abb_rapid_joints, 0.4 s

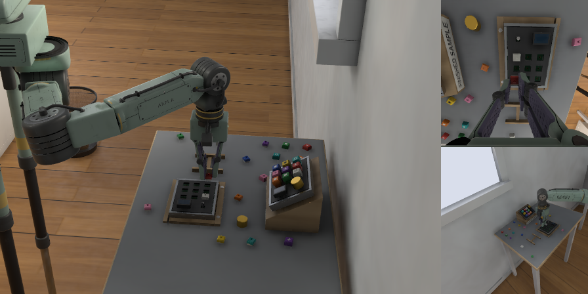R joints 81 98 -79 113 103 -97 -50, 631 -174 874, 0 1 -100, -99 10 0, 15. Torso joints 591. Base. Camera 603 -1417 1694, 4 85 -52, 100 -3 2
MoveAbsJ [81.1,98.3,-78.7,113.4,102.6,-96.5,-50.2], vmax, fine, tool0;
g_MoveTo 14.8;
Set_torso [591.2];
Set_base [0.0,0.0,0.0];

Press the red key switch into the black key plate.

MoveAbsJ [82.8,97.8,-79.2,113.7,101.8,-96.5,-51.5], vmax, fine, tool0;
g_MoveTo 8.8;
Set_base [-0.1,0.0,0.0];
